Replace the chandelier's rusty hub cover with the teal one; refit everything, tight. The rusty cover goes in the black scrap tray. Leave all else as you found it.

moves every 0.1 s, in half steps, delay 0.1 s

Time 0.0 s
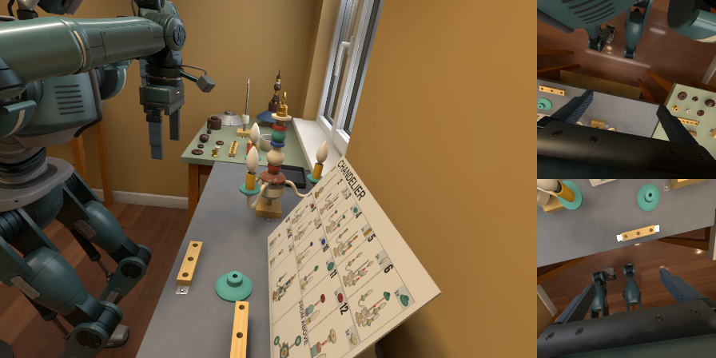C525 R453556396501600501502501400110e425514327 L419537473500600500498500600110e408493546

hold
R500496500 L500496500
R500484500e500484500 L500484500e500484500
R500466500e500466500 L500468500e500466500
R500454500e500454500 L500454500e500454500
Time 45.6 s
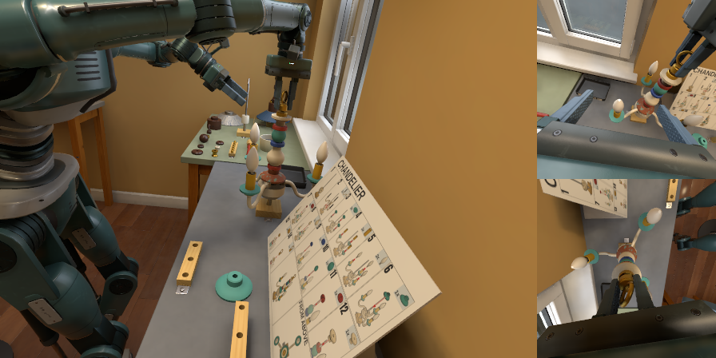C525 R515538450501600500414501449025e474492387 L488540475583556501501500400110e403520537

R501494502500396503500
R500494500500396503500
R500496500500418503500
R498500501500460500500
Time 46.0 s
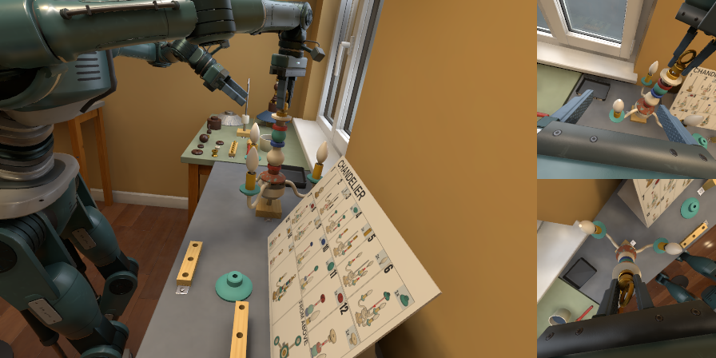C525 R515537450500600500458500409025e474492387 L488540475583556501501500400110e403520537

R498500501500488500500
hold
hold
hold
R500486500
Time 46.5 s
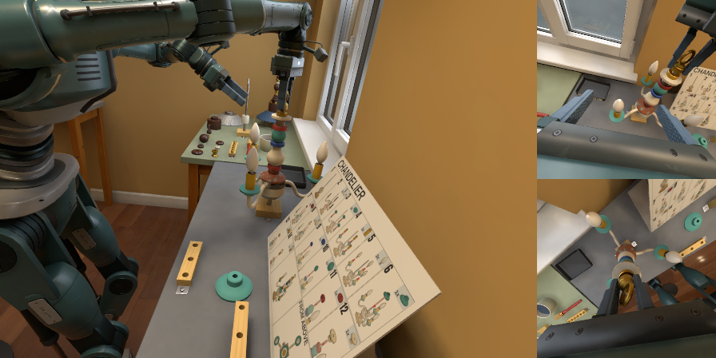C525 R515537450500600500463500407025e474492387 L488541475583556501501500400110e403520537

R499472498
R496462488e498472487
R493462473500502500500
R486474446500514500500
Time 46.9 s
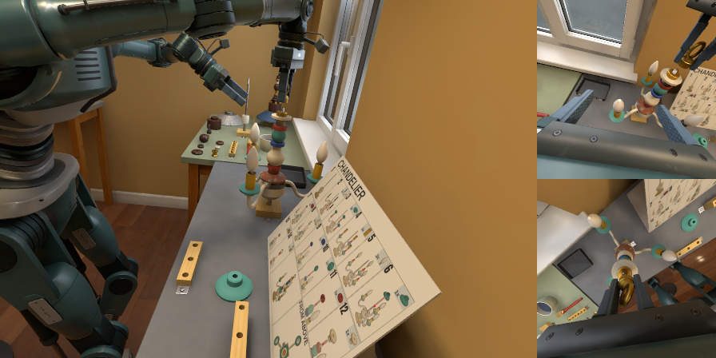C525 R514530447500600500463500407025e474488384 L488540475583556501501500400110e402520537

R475490422500526500500
R468502402501532502500
R464504393501534502500
R463506391500534500500
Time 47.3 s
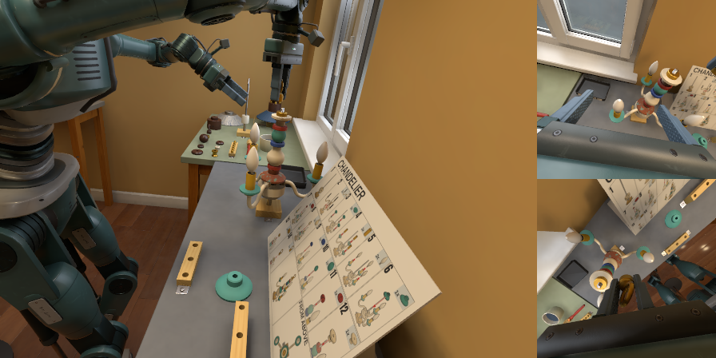C525 R508530428500600501444501417025e479484359 L488541475583556501501500400110e402520537

R463504391498534501500
R463504391498534501500
R463506391500534503500e474494390
R464506390500534503500e466500389
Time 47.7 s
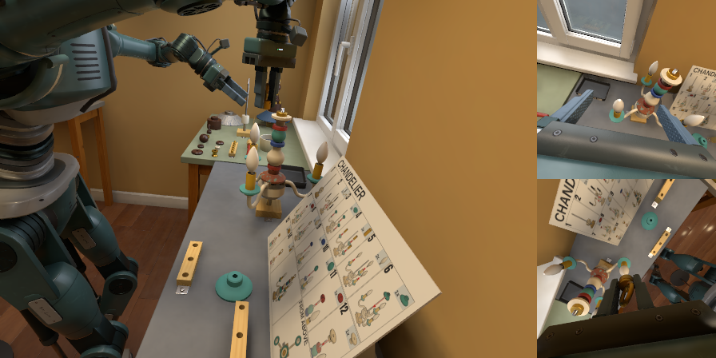C525 R499531403500600501424500436025e476483334 L488541475583556501501500400110e402520537

R464504393498532501500e461506395
R464506390498534501500
R464504390500534500500
R464506390500534500500
